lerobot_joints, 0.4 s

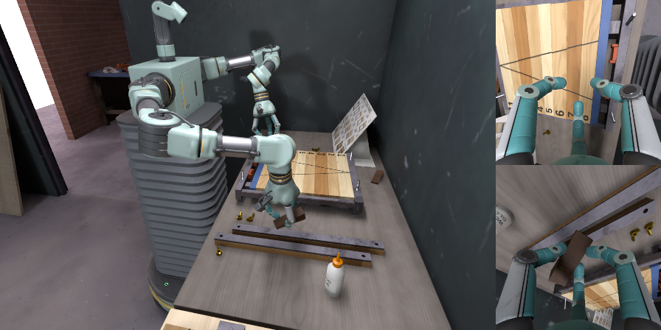R joints 90 59 -101 81 -104 84 57, 538 -400 142, 7 18 -98, -48 87 12, 31, tips 0 -29 147, 17 12 144, -18 11 145. L joints 100 27 -102 126 -126 79 -68, 425 20 214, 23 -25 -94, -85 -53 -6, 43, tips 0 30 147, 26 -15 147, -26 -15 147. Torso joints 432. Base. Camera 595 -1042 663, -21 85 -48, 97 23 -3
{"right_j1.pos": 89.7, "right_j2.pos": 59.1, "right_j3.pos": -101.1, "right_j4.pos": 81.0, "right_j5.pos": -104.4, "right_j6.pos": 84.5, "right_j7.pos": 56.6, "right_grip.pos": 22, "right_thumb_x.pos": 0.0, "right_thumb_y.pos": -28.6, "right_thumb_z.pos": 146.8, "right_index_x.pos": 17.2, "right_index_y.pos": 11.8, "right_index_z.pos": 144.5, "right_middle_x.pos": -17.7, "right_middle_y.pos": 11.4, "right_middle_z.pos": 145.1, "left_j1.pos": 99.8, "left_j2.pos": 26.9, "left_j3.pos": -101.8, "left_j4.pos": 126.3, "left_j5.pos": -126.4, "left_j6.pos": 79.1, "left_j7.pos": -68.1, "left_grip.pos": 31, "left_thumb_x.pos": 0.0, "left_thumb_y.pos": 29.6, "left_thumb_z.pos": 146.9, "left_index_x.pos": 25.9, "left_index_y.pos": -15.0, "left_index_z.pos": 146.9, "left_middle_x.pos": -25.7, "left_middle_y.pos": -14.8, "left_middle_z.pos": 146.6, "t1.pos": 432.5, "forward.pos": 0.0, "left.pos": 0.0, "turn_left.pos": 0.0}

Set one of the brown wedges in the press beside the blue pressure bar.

{"right_j1.pos": 89.5, "right_j2.pos": 59.1, "right_j3.pos": -94.7, "right_j4.pos": 96.5, "right_j5.pos": -101.2, "right_j6.pos": 79.3, "right_j7.pos": 60.3, "right_grip.pos": 11, "right_thumb_x.pos": 0.0, "right_thumb_y.pos": -10.6, "right_thumb_z.pos": 139.8, "right_index_x.pos": 18.2, "right_index_y.pos": 1.6, "right_index_z.pos": 142.7, "right_middle_x.pos": -15.7, "right_middle_y.pos": -0.7, "right_middle_z.pos": 141.1, "left_j1.pos": 91.5, "left_j2.pos": 38.8, "left_j3.pos": -86.2, "left_j4.pos": 100.2, "left_j5.pos": -87.2, "left_j6.pos": 77.1, "left_j7.pos": -100.8, "left_grip.pos": 30, "left_thumb_x.pos": 0.0, "left_thumb_y.pos": 29.6, "left_thumb_z.pos": 146.9, "left_index_x.pos": 25.5, "left_index_y.pos": -15.2, "left_index_z.pos": 146.9, "left_middle_x.pos": -25.4, "left_middle_y.pos": -14.7, "left_middle_z.pos": 146.5, "t1.pos": 432.4, "forward.pos": 0.1, "left.pos": 0.0, "turn_left.pos": 0.0}
